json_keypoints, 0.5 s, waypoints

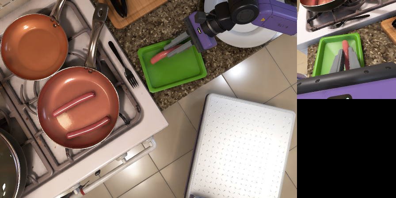R 382 541 966, -47 62 -63, 80 60 0, 14. Camera 157 558 1924, 6 2 -100, 22 -98 0
{"arm": {"points": [438.1, 466.7, 1042.2, 368.6, 530.6, 966.2, 395.7, 551.0, 966.1]}}

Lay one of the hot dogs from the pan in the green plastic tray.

{"arm": {"points": [437.9, 466.2, 1011.8, 363.7, 526.5, 935.5, 401.3, 554.6, 935.6]}}
